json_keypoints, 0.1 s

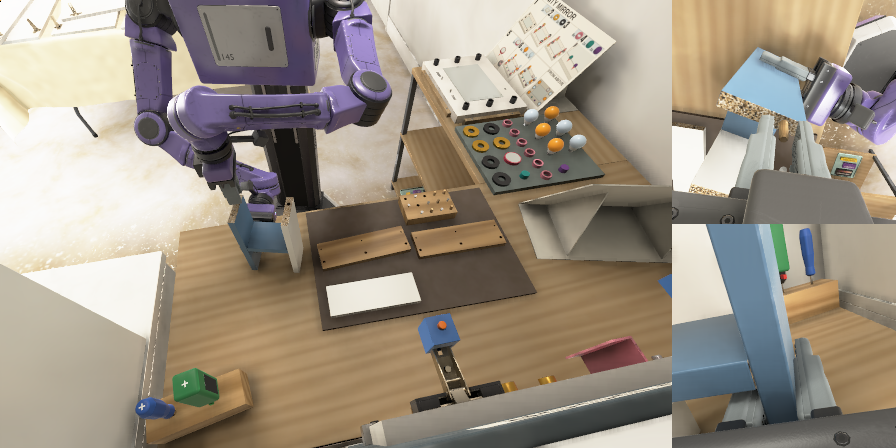R 553 26 85, 100 -1 0, -1 -100 0, 20. L 520 26 255, 0 0 -100, -97 -23 0, 18. Base. Camera 953 288 799, -56 -5 -83, -6 100 -2
{"right": {"points": [433.4, 27.3, 85.0, 553.6, 46.3, 84.9, 553.2, 6.0, 84.8]}, "left": {"points": [519.8, 25.7, 375.3, 501.3, 21.9, 255.3, 538.6, 30.6, 255.4]}, "base": [0.0, 0.0, 0.000]}

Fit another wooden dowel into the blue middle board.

{"right": {"points": [433.0, 27.4, 84.4, 553.1, 36.3, 84.7, 552.9, 16.3, 84.6]}, "left": {"points": [519.6, 26.2, 376.3, 501.3, 22.2, 256.2, 538.5, 31.0, 256.4]}}
